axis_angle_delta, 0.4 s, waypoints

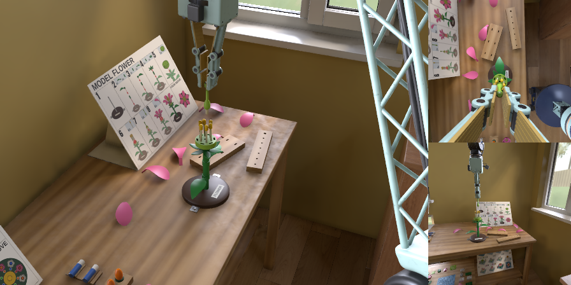R 611 -437 372, 1 -1 -100, -98 19 -1, 12. Base. Camera 181 591 943, 31 -77 -57, -93 -38 1

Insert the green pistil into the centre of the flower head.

position: 0.1 0.5 -6.5; rotation: 1.00 -0.03 -0.04 1.4; gripper: 0.0
base: 0.0 0.0 0.0
